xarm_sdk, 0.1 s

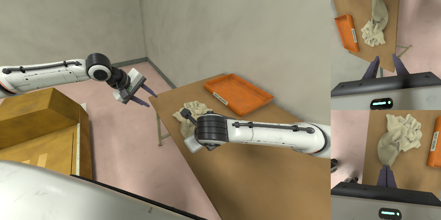R 406 -69 892, 40 -10 -91, 63 -69 35, 2. L 510 192 976, 45 -36 -82, -64 50 -58, 49. Base. Head 15 48. Camera 146 21 1342, 65 17 -74, 26 -97 0
right.set_servo_cartesian([405.9, -69.0, 892.0, 159.0, -12.5, 47.1])
right.set_gripper_position(13)
left.set_servo_cartesian([510.4, 192.1, 976.1, -144.6, 0.0, -128.2])
left.set_gripper_position(325)
base.move(0.0, 0.0, 0.0)
head.move(15.0, 47.9)

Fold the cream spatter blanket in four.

right.set_servo_cartesian([396.2, -90.5, 894.0, 160.3, -13.3, 46.8])
right.set_gripper_position(23)
left.set_servo_cartesian([510.4, 191.8, 976.3, -144.6, 0.0, -128.2])
head.move(14.9, 47.9)
